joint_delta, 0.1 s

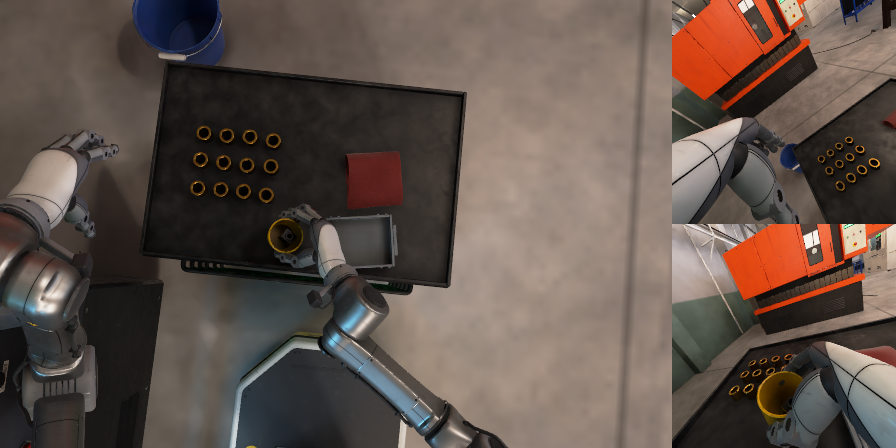R joints 14 11 -53 88 -8 -28 95, 556 114 845, 7 81 -58, 100 -9 0, 54, tips 12 12 134, 25 80 135, 7 84 135, -12 80 131. L joints 27 28 4 128 28 -115 21, 575 353 1133, 0 0 -100, -100 0 0, 104, tips 9 10 133, 25 -112 135, 6 -113 135, -11 -113 131. Torso joints 848. Camera 500 8 1869, 8 0 -100, 10 -99 1

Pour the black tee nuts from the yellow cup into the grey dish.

R525585478575546462508485t504547486i497474493m500485497r501493499
